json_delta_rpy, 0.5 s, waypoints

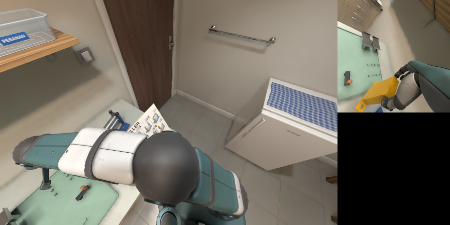R 25 658 307, 19 6 -98, -31 95 0, 37, tips 15 11 124, 16 81 125, 7 45 63. Base. Camera 12 189 803, 59 13 -80, 21 -98 0

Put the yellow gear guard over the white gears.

{"arm": {"position": {"x": 87.9, "y": 19.2, "z": -80.0}, "rotation": {"roll": -1.2, "pitch": 2.7, "yaw": -11.5}, "grip": 0.24, "thumb": {"thumb_x": 1.1, "thumb_y": 11.1, "thumb_z": -1.0}, "index": {"index_x": 0.3, "index_y": -10.5, "index_z": -0.8}, "middle": {"middle_x": 0.0, "middle_y": 0.0, "middle_z": 0.5}}}
